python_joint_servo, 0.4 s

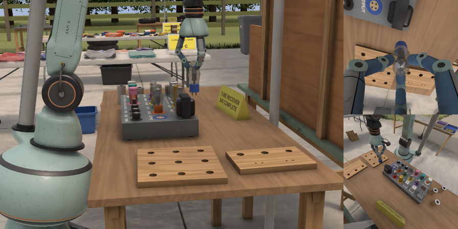R joints 23 -5 100 5 75 16, 354 -137 256, 0 0 -100, 77 -64 0, 25, tips 0 -20 146, 18 11 146, -18 10 146. Torso joints 148. Base. Camera -421 -1279 459, 50 83 -26, 85 -52 -2
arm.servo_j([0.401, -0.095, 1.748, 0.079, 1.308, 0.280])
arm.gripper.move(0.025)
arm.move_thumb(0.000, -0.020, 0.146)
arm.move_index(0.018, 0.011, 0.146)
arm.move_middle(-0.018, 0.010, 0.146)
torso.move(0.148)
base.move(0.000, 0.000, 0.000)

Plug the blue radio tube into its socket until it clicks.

arm.servo_j([0.202, -0.263, 1.926, 0.041, 1.298, 0.477])
arm.gripper.move(0.010)
arm.move_thumb(0.000, -0.010, 0.141)
arm.move_index(0.004, 0.002, 0.139)
arm.move_middle(-0.003, 0.002, 0.139)
